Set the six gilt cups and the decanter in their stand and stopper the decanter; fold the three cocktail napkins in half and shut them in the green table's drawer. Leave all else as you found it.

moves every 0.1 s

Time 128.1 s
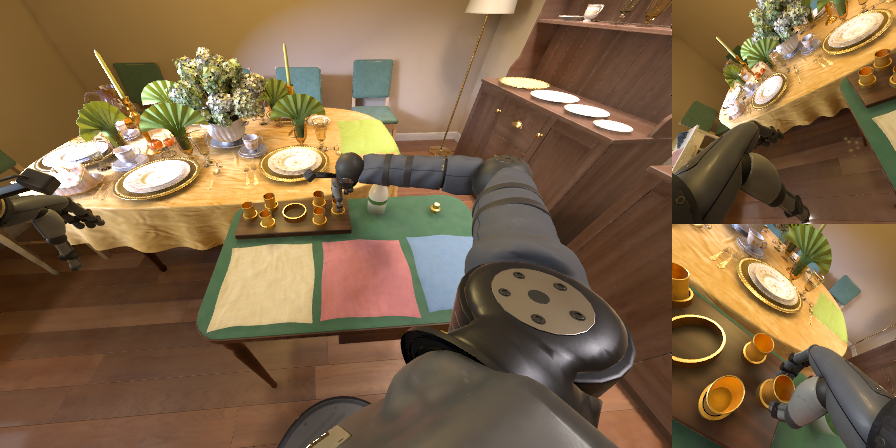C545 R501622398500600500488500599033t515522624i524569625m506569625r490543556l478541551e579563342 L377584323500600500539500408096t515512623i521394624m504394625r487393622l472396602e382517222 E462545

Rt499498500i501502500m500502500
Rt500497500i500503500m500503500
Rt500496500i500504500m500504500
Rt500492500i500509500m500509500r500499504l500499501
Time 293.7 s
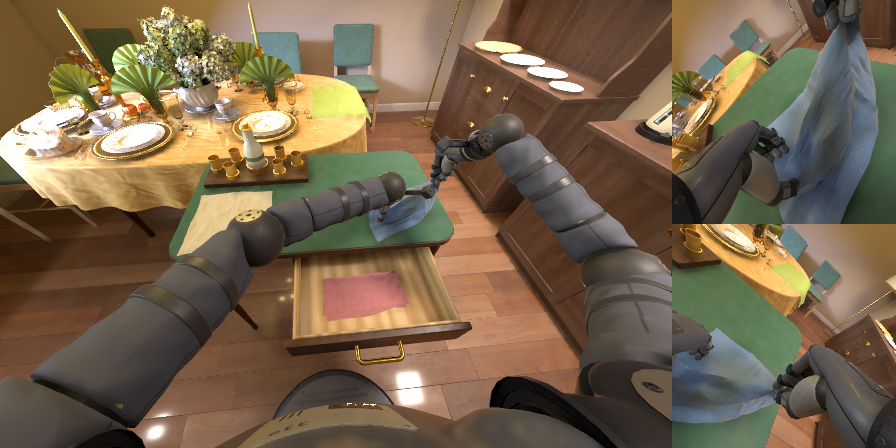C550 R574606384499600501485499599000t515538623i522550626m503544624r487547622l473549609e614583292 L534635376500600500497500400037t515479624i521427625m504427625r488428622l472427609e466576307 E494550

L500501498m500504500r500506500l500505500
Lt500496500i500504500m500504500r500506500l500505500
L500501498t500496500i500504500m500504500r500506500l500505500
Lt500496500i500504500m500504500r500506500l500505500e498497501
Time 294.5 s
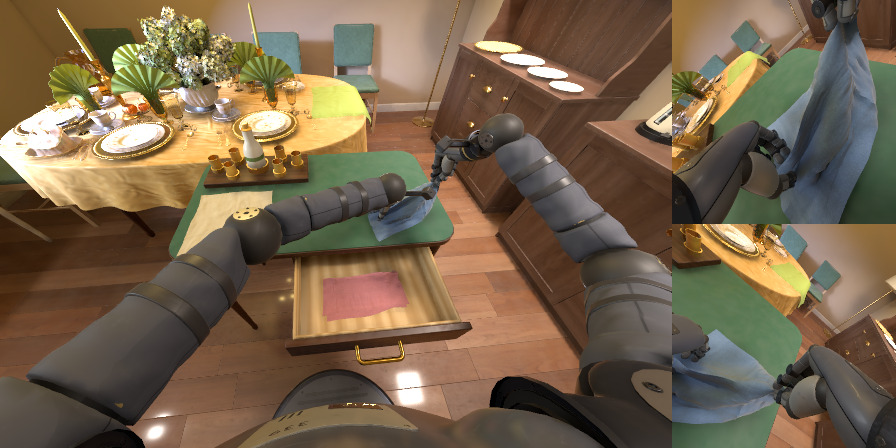C550 R574606384500600501485499599000t515538623i522550626m503544624r487547622l473549609e614583292 L534634375500600501497501400021t515469625i521429626m504437626r488443622l472439609e465575307 E494550

L500503497t500495500m500506500r500506499l500505500
Lt500495500i500502499m500506499r500506499l500505500
L500503497t500495500m500506500r500506500l500505500
Lt500495500m500506500l500505500
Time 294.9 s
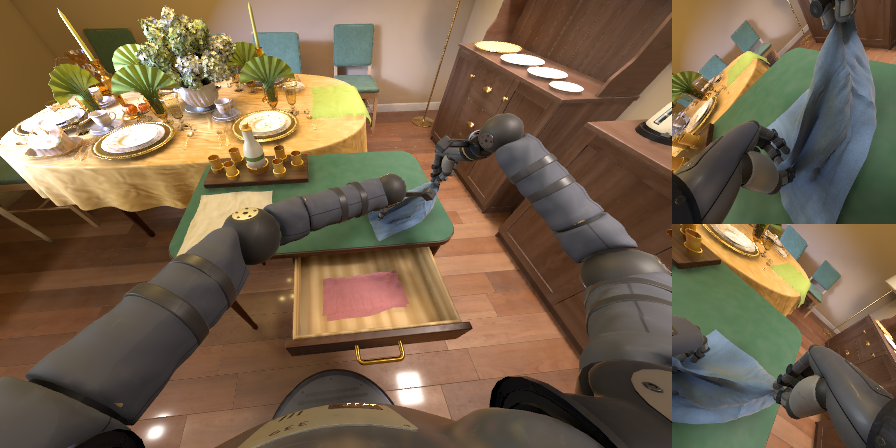C550 R574606384500600501485499599000t515538623i522550626m503544624r487547622l473549609e614583292 L534634374500600501497501400012t515464625i521429626m504444626r488450622l472446609e464576308 E494550

L500502498t500495500i500501500m500505500r500504500l500505500
Lt500494500m500501500l500505500
Lt500494500m500500499
Lt500493500
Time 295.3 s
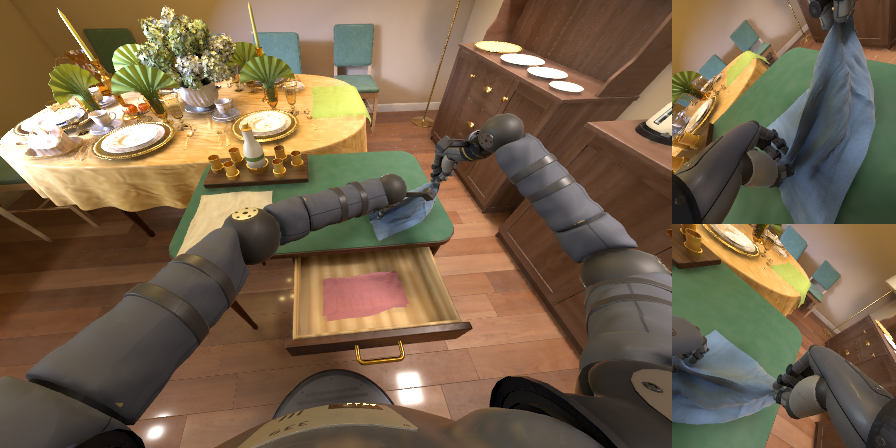C550 R574606384500600501485499599000t515538623i522550626m503544624r487547622l473549609e614583292 L534634374500600500497500400006t515459625i521429626m504446625r488453622l472451609e464576308 E494550

hold
L500503500t501489496i500507499m500504499r500491500l500491500
Lt502478490i500514497m500509497r500493500l500493500
Lt504469485i499518495m501511496
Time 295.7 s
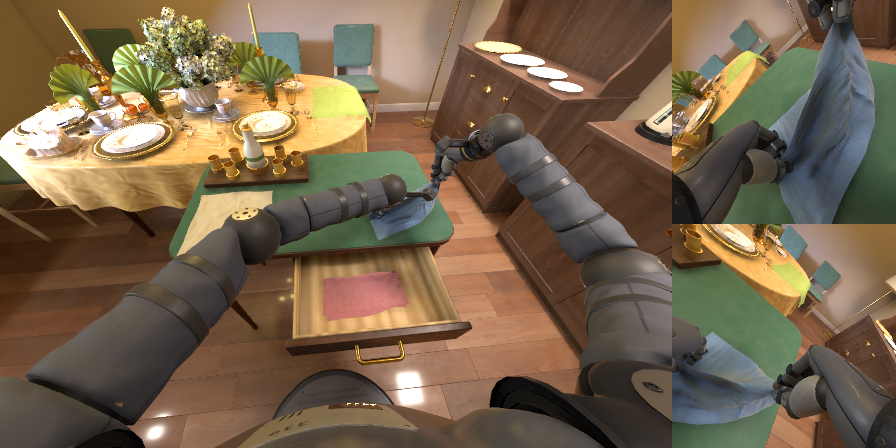C550 R574606384500600501485499599000t515538623i522550626m503544624r487547622l473549609e614583292 L535634374500600500497500400000t516453624i521436624m504445626r488447621l472445609e464576308 E494550

Lm501512495
hold
hold
hold
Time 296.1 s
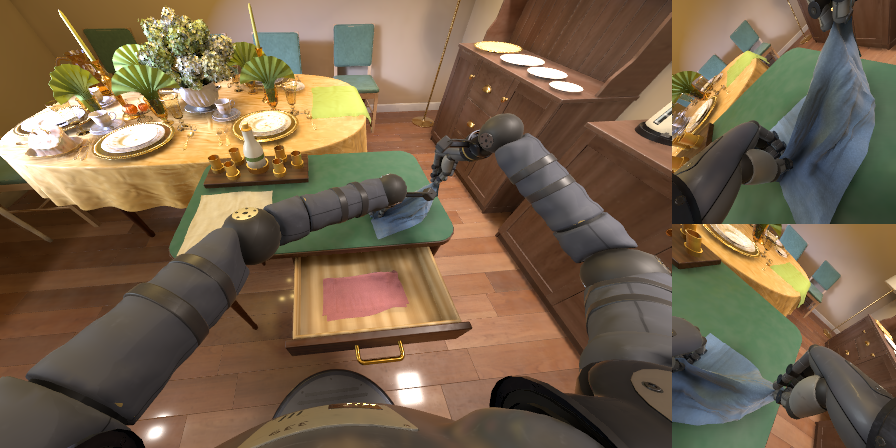C550 R574606384500600501485499599000t515538623i522550626m503544624r487547622l473549609e614583292 L534634374500600500497500400000t517451624i520437624m504445626r488447622l472444609e464576308 E494550

hold
hold
hold
hold
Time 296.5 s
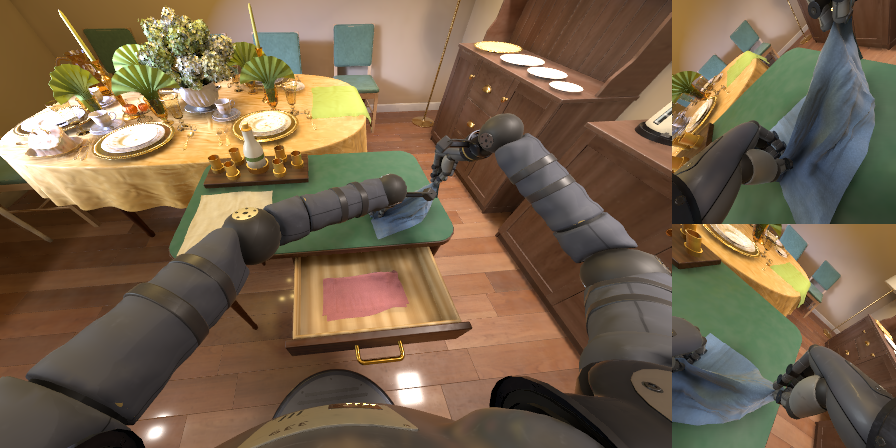C550 R574606384500600501485499599000t515538623i522550626m503544624r487547622l473549609e614583292 L534634374500600500497500400000t517451624i520437624m504445626r488447622l472444609e464576308 E494550

hold
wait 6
R500500500 L499500500
R500499499 L498497500
R500498498 L496493500
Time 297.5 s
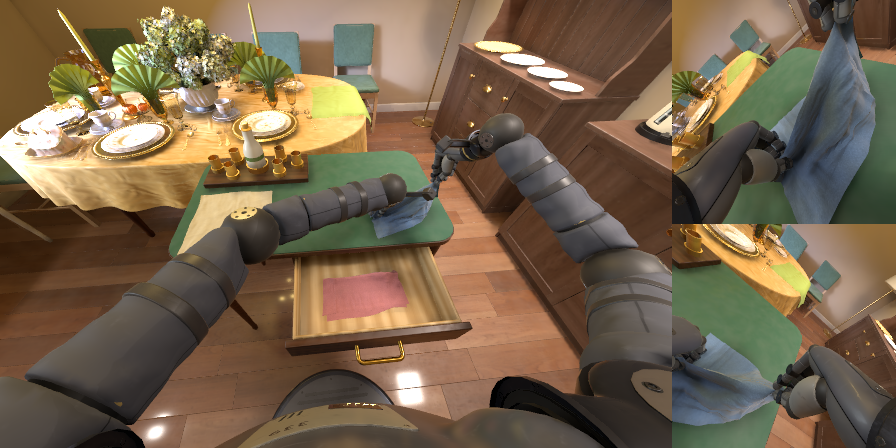C550 R574606383500600500485499599000t515538623i522550626m503544624r487547622l473549609e614583292 L534634373499600500497500400000t518450623i520436624m504446626r488447622l472444609e463575308 E494550

R500496497500499500500 L496489499
R499495496 L495485498
R499495496500499500500 L495483498
R498495495 L493482498
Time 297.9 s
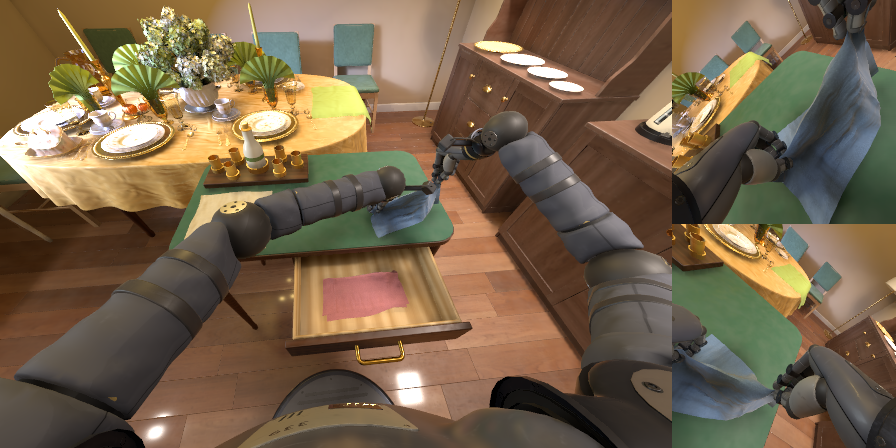C550 R573604382499600501484499599000t515538623i522550626m503544624r487547622l473549609e615582291 L532628373500600500497500400000t518450623i520436624m504446626r488447622l472444609e460573309 E494550

R497495494500499500500 L491480498
R496494494 L489478498
R495494494500499500500 L488478497i500512496
R494494493500498500500 L488477497e484487504
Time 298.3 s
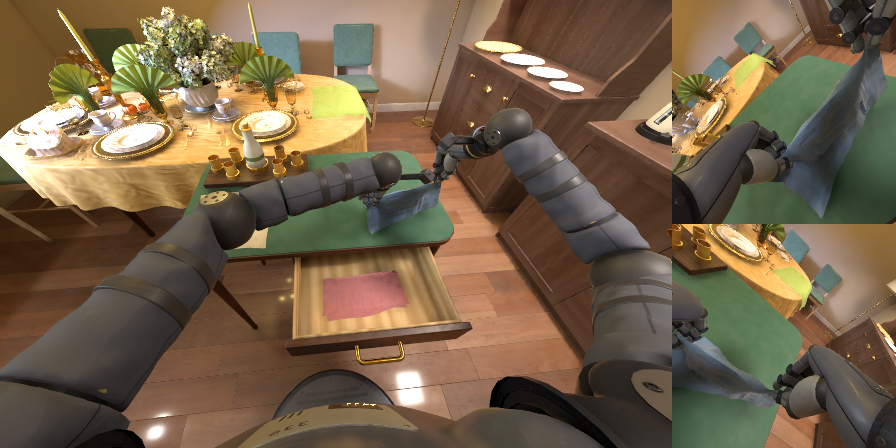C550 R572602379499600501483499598000t515538623i522550626m503544624r487547622l473549609e615582291 L527619372500600500497500400000t518450623i520436624m504446626r488447622l472444609e453570311 E494550

R494494493 L488477497e485486504
R494494494499499500500 L488478497e485482504
R493494494 L489479497e487479504
R492494494500499500500 L489480498e489482503
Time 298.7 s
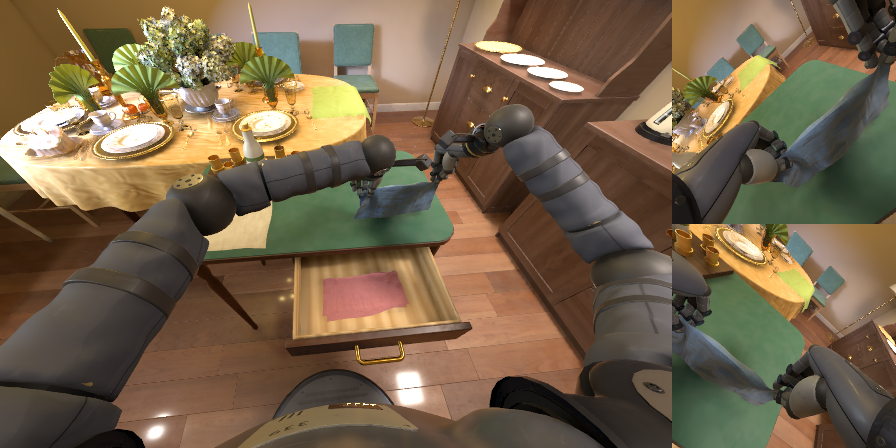C550 R569599376500600500481500598000t515538623i522550626m503544624r487547622l473549609e616581291 L522609371500600500497500400000t518450623i520436624m504446626r488447622l472444609e447562313 E494550

R492495494500498500500 L489482498
R493495495 L491484498
R493496496 L492486498
R494497497 L493488499
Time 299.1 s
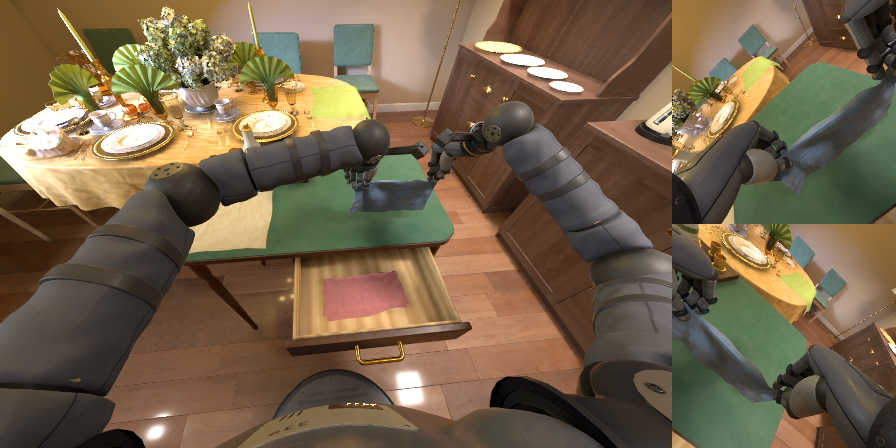C550 R566597374500600500479500598000t515538623i522550626m503544624r487547622l473549609e615581291 L518602370500600500497500400000t518450623i520436624m504446626r488447622l472444609e442558313 E494550

R495497497500499500500 L495491499
L497495499
Lt500477488
hold
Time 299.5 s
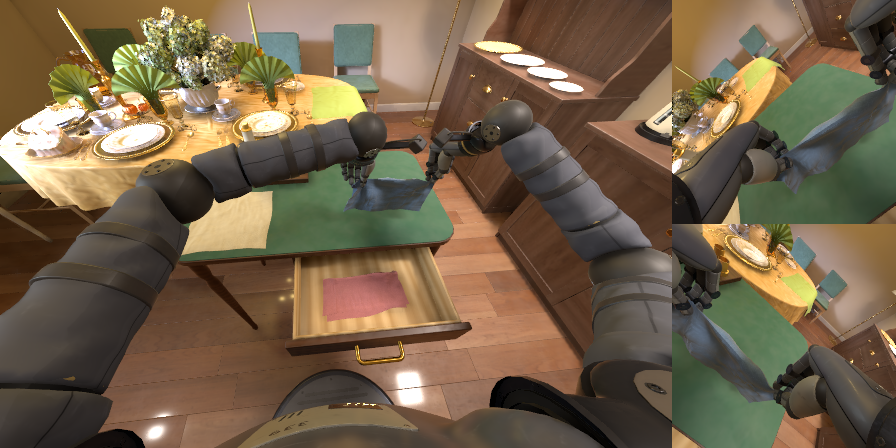C550 R564597373499600500478500598000t515538623i522550626m503544624r487547622l473549609e615581292 L517599369500600500497500400000t518449623i520436624m504446626r488447622l472444609e441557313 E494550

hold
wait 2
R498500495 L498500495499500500500
R495500490499500499500 L495500490
R492500484498500499500 L491500484498500499500
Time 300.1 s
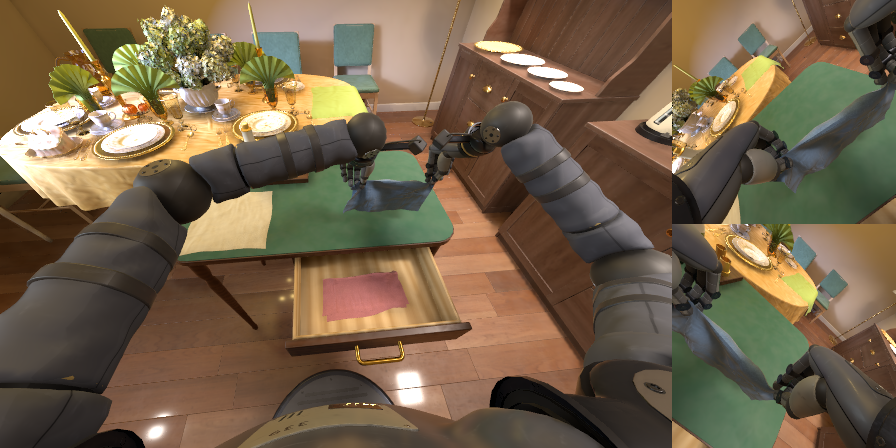C550 R563597371500600499478501598000t515538623i522550626m503544624r487547622l473549609e615581291 L516599367499600499497499400000t518449623i520436624m504446626r488447622l472444609e439557313 E494550

R489500479497500500500 L489500479497500499500
R488501476496500500500 L487500477496500500500
R488501475496500499500 L487500476496500500500e482498498
R487501475496500499500 L488500475496500500500
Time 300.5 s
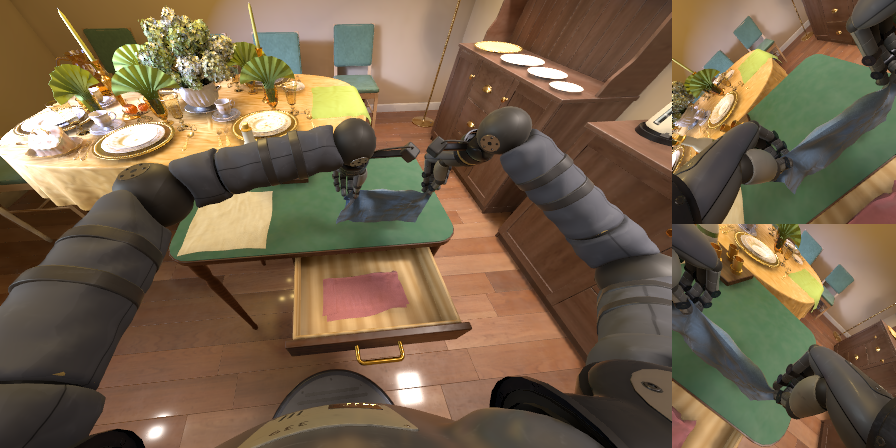C550 R559597361501600495479506598000t515538623i522550626m503544624r487547622l473549609e617581290 L511600357501600494497494400000t518449623i520436624m504446626r488447622l472444609e432558313 E494550

R487501475496500500500 L487500475496500500500
R487501475496500500500 L487500476496500499500
R488500476496500500500 L487500476496500500500
R488501476495500500500 L488501475495500500500
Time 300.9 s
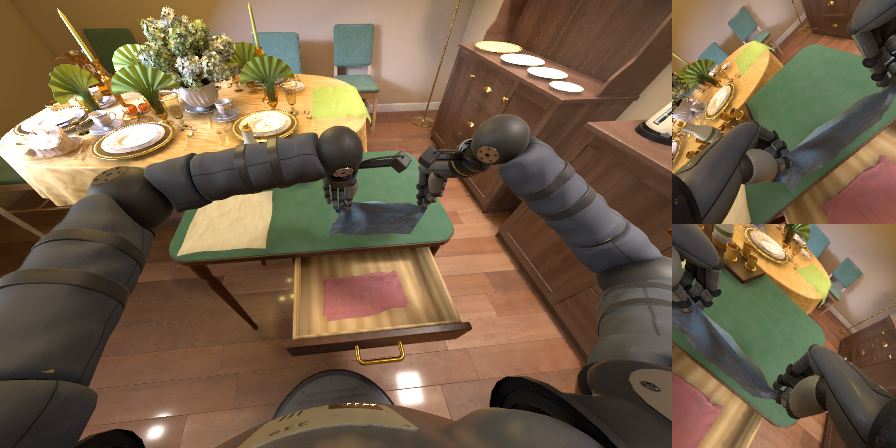C550 R553597350501599489479511597000t515538623i522550626m503544624r487547622l473549609e617581289 L505599346501599489497489401000t518449623i520436624m504446626r488447622l472444609e424559311 E494550

R488503475495500500500e501498500 L489503475495500500500
R490506476495500499500 L490505476495500500500
R493508478495500499500 L492507478495500499500
R494510480493500500500 L494510480493500499500
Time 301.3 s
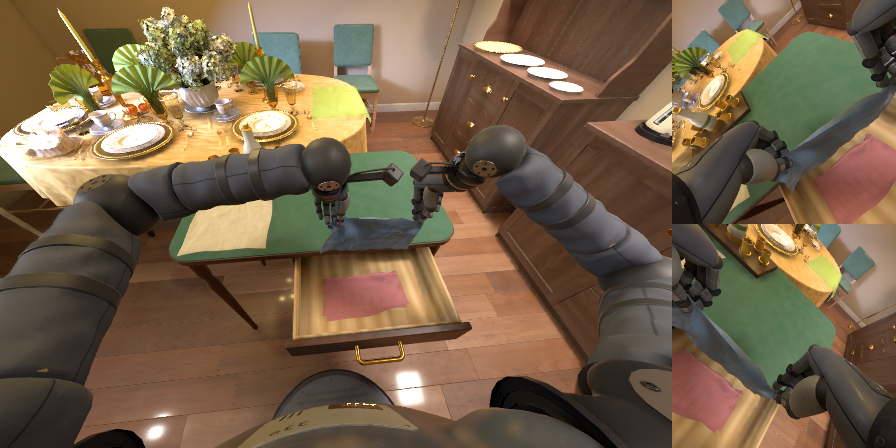C550 R549600339502598482479518596000t515539623i522550626m503544624r487547622l473549609e617581289 L501602335502598482497482402000t518449623i520436624m504446626r488447622l472444609e419561310 E494550

R496511482492500499500 L496512483492500500500
R498513484492500499500 L498513484492500500500
R499515484492500499500 L498515484492500499500e498506498
R499516484492499499500 L499516483492500499500e497507498
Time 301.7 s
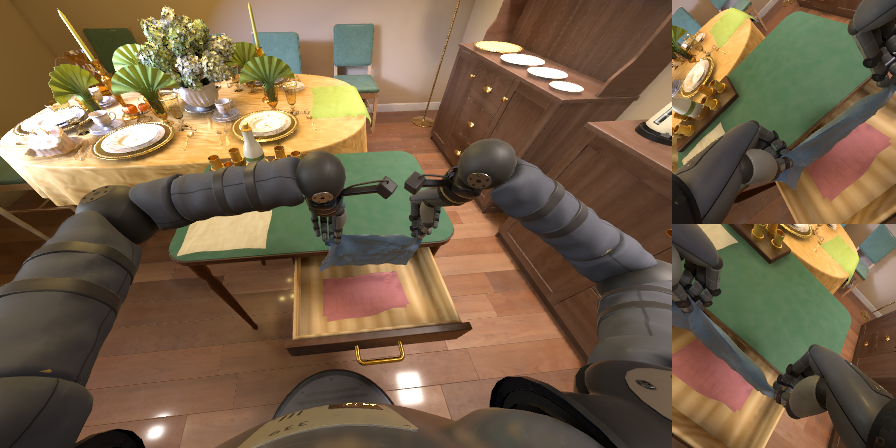C550 R547606331503595470480530593000t515539623i522550626m503544624r487547622l473549609e617583288 L499608327503595470497470405000t518449623i520435625m504446626r488447622l472444609e417565308 E494550

R499516484492499500500 L499516484492500499500e497512497
R499516484492500500500 L499516484492500499500
R499515484492500499500 L499515484492500499500
R500514485493500499500 L500514485492500500500
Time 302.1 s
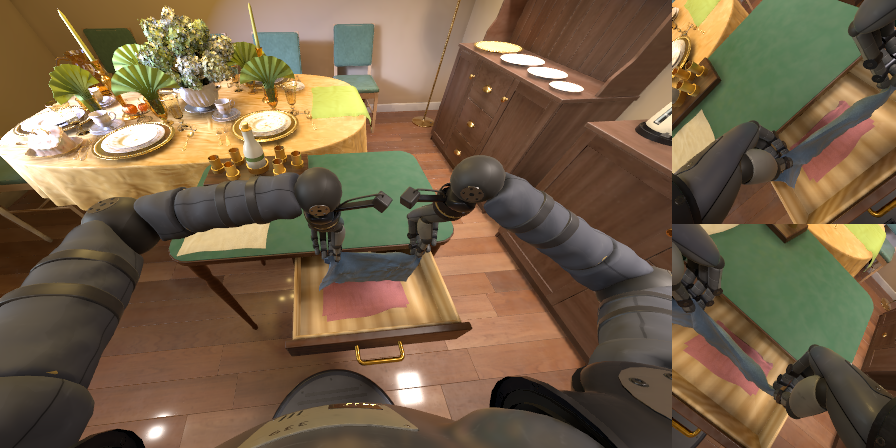C550 R547612323504591459479541589000t515539623i522550626m503544624r487547622l473549609e617585286 L499614319504591458496458409000t518449623i520435625m504446626r488447622l472444609e416570307 E494550

R500513486494500499500 L500513486494500500500
R501512487 L500512487
R501510488499500500500 L500510488499500500500
R501509488 L501509488
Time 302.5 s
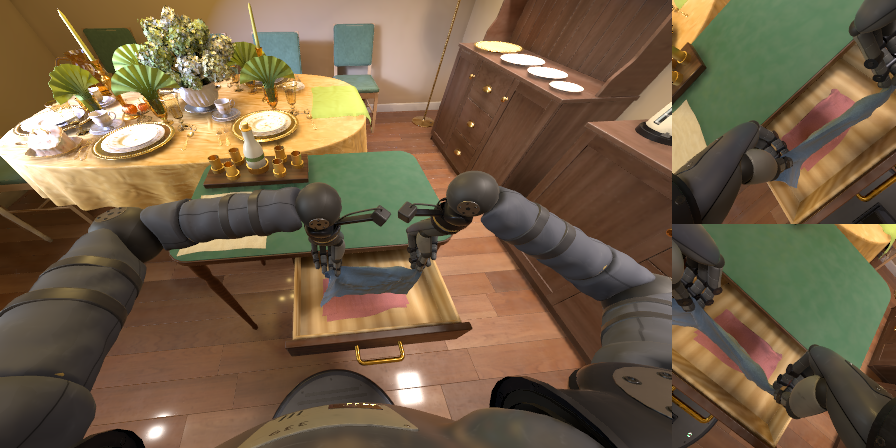C550 R547618317504588454480546586000t515539623i522550626m503544624r487547622l473549609e619586282 L499619313504588453496453412000t518449623i520435625m504446626r488447622l472444609e416574306 E494550

R501509488 L501509488
R501509489 L501509488
R501509488 L500509488
R501509488 L500509488
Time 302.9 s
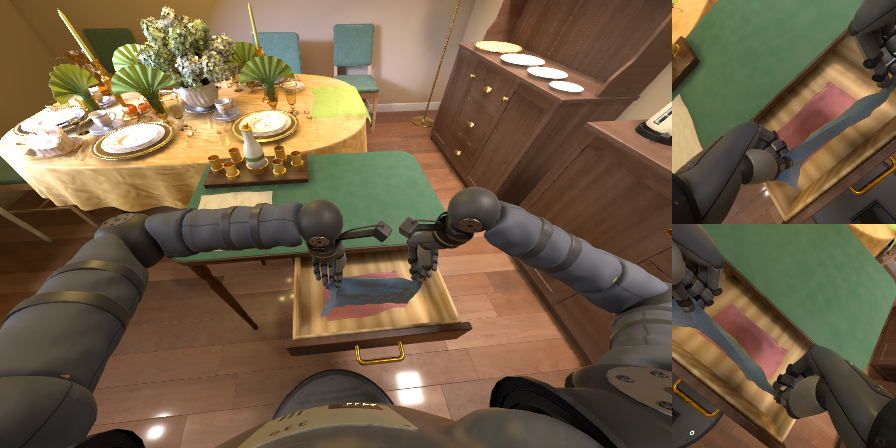C550 R548622312504588454480546586000t515539623i522550626m503544624r487547622l473549609e621586278 L500624308504588453496453412000t518449623i520435625m504446626r488447622l472444609e416577305 E494550

R501509488 L501509488
R501509488 L501509488
R501509489 L501509488
R501508490 L501508490
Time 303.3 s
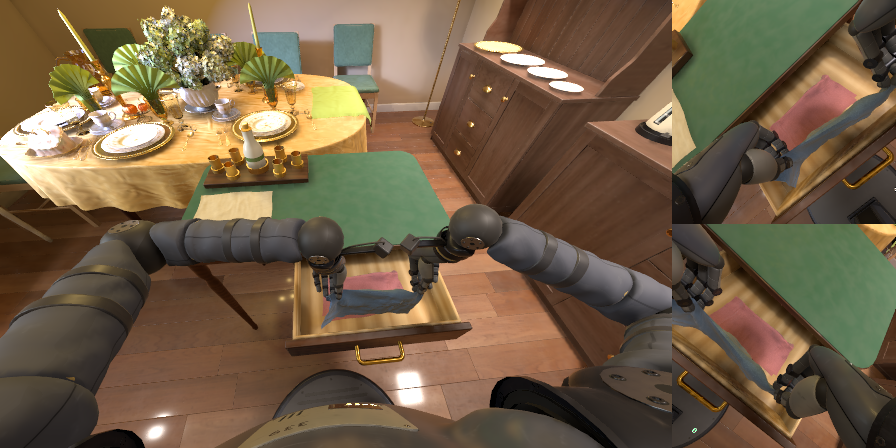C550 R548626307504589454480546586000t515539623i522550626m503544624r487547622l473549609e623586274 L500628303504588453496453412000t518449623i520435625m504446626r488447622l472444609e416580304 E494550

R501506491 L501506492
R500504495 L500503495
R500501498 L500501498
hold
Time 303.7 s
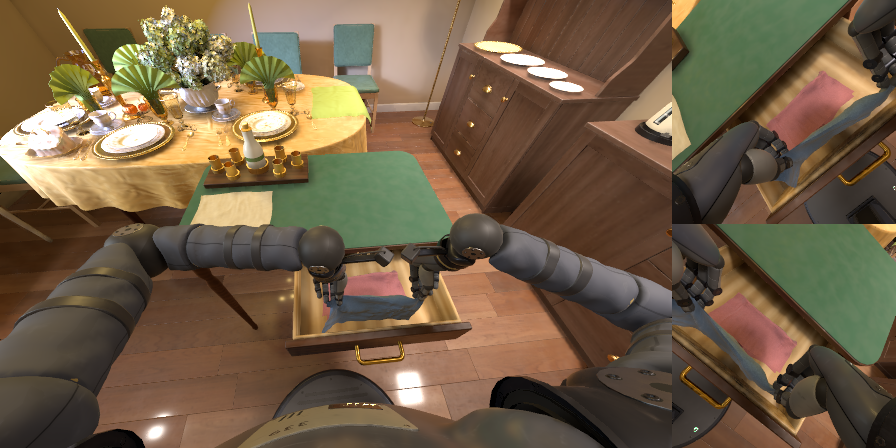C550 R548628305504589454480546586000t515539623i522550626m503544624r487547622l473549609e624586273 L500629300504588453496453412000t518449623i520435625m504446626r488447622l472444609e416582304 E494550

hold
hold
hold
hold
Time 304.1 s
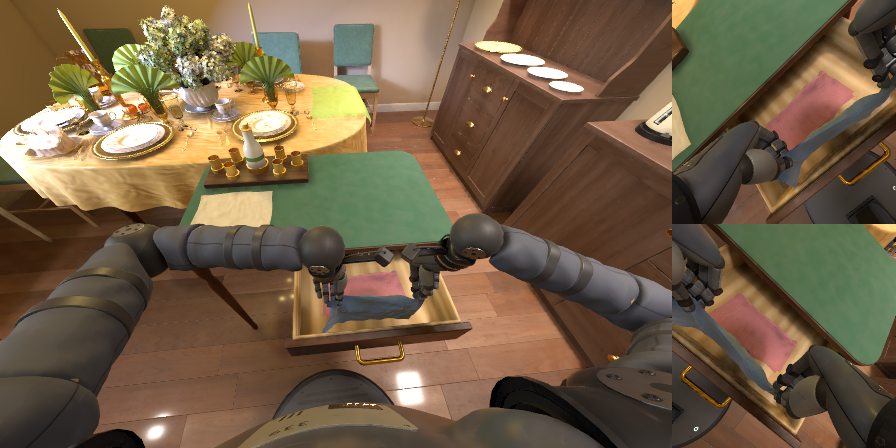C550 R548628305504589454480546586000t515539623i522550626m503544624r487547622l473549609e624585273 L500629300504588453496453412000t518449623i520435625m504446626r488447622l472444609e416582304 E494550

hold
hold
hold
hold
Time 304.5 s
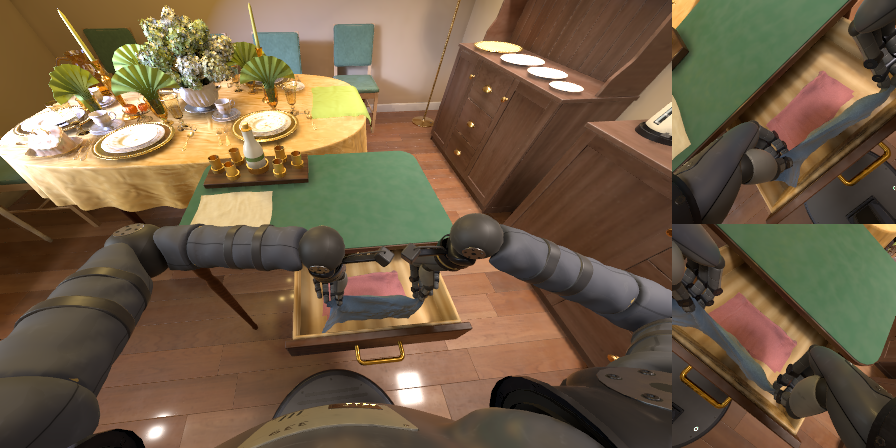C550 R548628305504589454480546586000t515539623i522550626m503544624r487547622l473549609e624585273 L500629300504588453496453412000t518449623i520435625m504446626r488447622l472444609e416582304 E494550

hold
R500505500 L500505500
R500509500501500500500 L500509500501500500500
R500512499 L499512499502500500500
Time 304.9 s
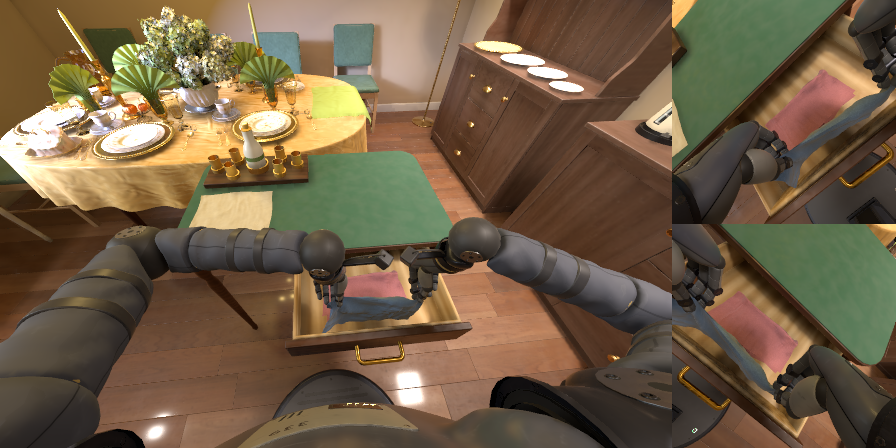C550 R548630305504589454480546587000t515539623i522550626m503544624r487547622l473549609e624586272 L500632300504589454496454411000t518449623i520435625m504446626r488447622l472444609e416583303 E494550

R500512500502500500500 L499512499
R500513501502500500500 L500512501502500500500e499502499
R500513502502500500500 L500513503502500500500
R500512503503500500500 L500512504503500500500
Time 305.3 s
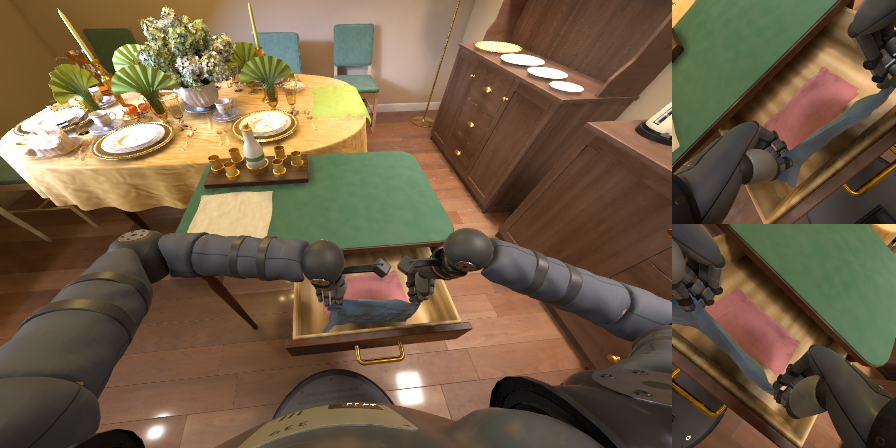C550 R548636305504590457480543588000t515539623i522550626m503544624r487547622l473549609e625587270 L500638301504590456496457410000t518449623i520435625m504446626r488447622l472444609e416584303 E494550

R500511505504500501500 L499511505504500500500
R499511507504500501500 L499510507504500500500
R499510507503500500500 L499510508503500500500
R499509508503500500500 L498509508503500501500
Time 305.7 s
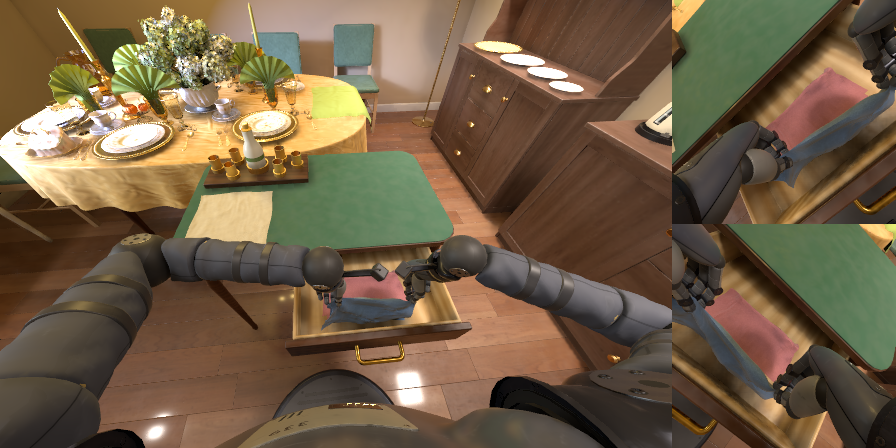C550 R548641308504592462479538590000t515539623i522550626m503544624r487547622l473549609e624589269 L500643305503592461496461408000t518449623i520435625m504446626r488447622l472444609e416586302 E494550

R499509509504500500500 L498508508504500501500
R499508509504500501500 L499508509504500500500
R500508508504500501500 L499508509504500500500
R500508509504500500500 L499509509504500500500
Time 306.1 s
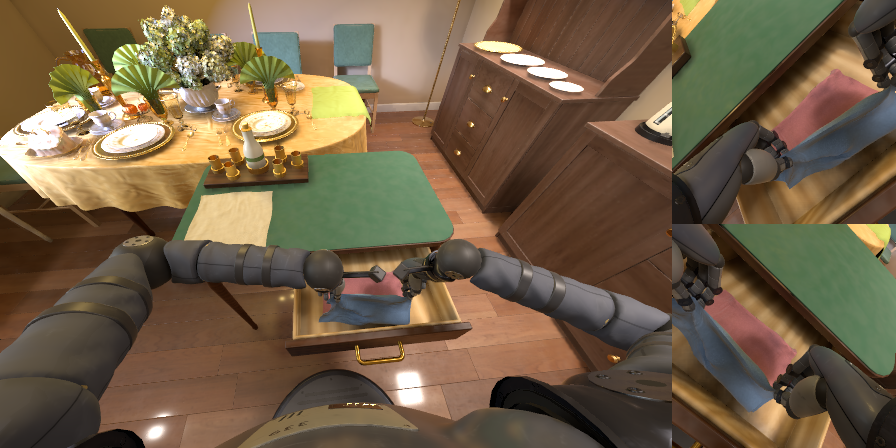C550 R548645313503594467479533592000t515539623i522550626m503544624r487547622l473549609e624590268 L499646309503594467496467406000t518449623i520435625m504446626r488447622l472444609e416587301 E494550

R499508510504500500500 L499509509504500500500
R499508510504500500500 L499508509504500500500
R499509509504500500500 L499508509504500501500
R499509509505500501500 L499508509504500501500
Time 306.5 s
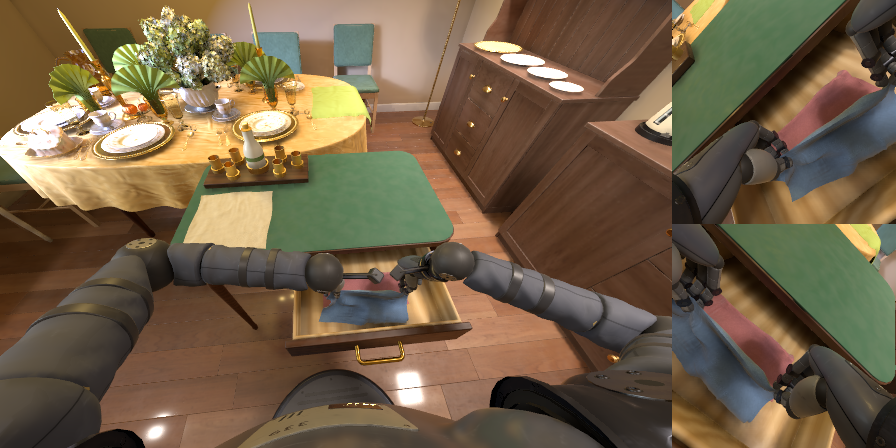C550 R547649317503596473479527594000t515539623i522550626m503544624r487547622l473549609e622593268 L499650313502596473496473404000t518449623i520435625m504446626r488447622l472444609e416588301 E494550

R500508509505500501500 L499507510505500500500
R499507509504500500500m502495498 L499507509504500500500
R499507509504500500500 L499507508504499500500e501499501
R499506509504500500500 L499507509504500500500
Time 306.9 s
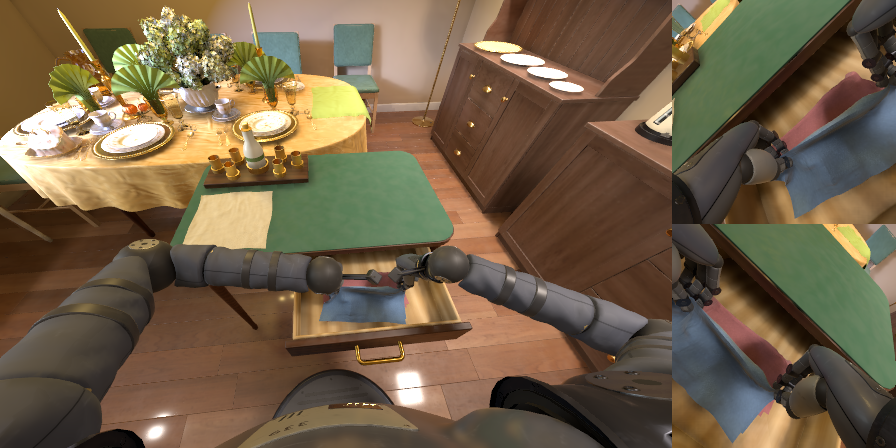C550 R547652322502598479479521595000t515539623i523550626m505546625r487547622l473549609e622595268 L499654317502598479497479402000t518449623i520435625m504447626r488447622l472444609e417589301 E494550

R499506508503500501500m500493496 L499506509503500500500
R499506508503500501500 L499506508503500500500
R499506509504500500500 L499506508504500500500
R499506508504500500500t502523489 L499506508504500500500
